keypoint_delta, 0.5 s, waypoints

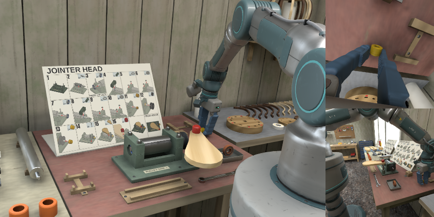R 198 463 1239, -6 99 10, -50 -11 86, 25. Base. Camera 1283, 2 30 95, 100 -8 0

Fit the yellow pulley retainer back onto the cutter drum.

R474464419495499509507503487 B500500499
